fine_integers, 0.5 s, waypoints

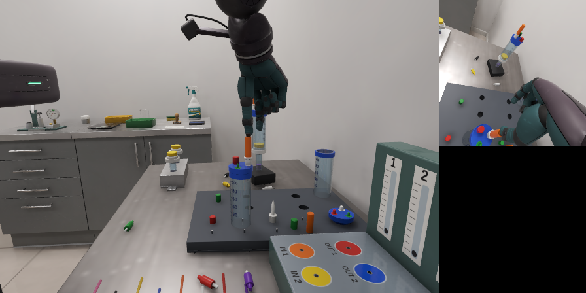R 566 159 210, -2 0 -100, 27 96 0, 30, tips 15 16 124, 15 78 125, 7 44 74, -10 40 66, -21 39 59. Base. Camera 594 -337 290, -19 95 -23, 98 19 -3
56616,15941,21045,-4254,-30949,-29,2991,1501,1579,12402,1503,7760,12529,666,4381,7373,-983,4022,6592,-2103,3878,5939,0,0,0

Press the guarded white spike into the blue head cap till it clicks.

56494,15862,19549,-4242,-30951,-75,2994,1480,1583,12414,1489,7788,12480,667,4383,7384,-986,4023,6609,-2070,3882,5940,1,2,0
